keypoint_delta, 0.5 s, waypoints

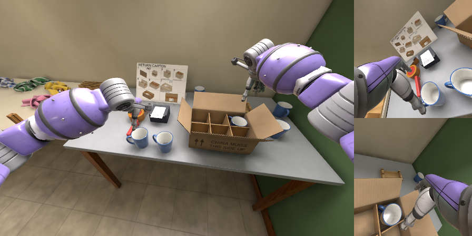R 358 298 505, 3 100 -5, 82 0 57, 67, tips 15 -9 124, 15 103 125, 6 44 74, -10 40 66. L -182 351 402, -17 98 7, 3 8 -100, 70, tips 15 12 123, 16 -103 125, 6 -43 75, -10 -40 66. Base. Head 7 41. Camera 1341, 0 66 75, 100 0 0

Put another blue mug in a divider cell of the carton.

R500500500504501503496501497t500500500i500499500m500500499r500500499 L461498522562497481519511485t500499500i501498500m500500500r500500500 B499500500
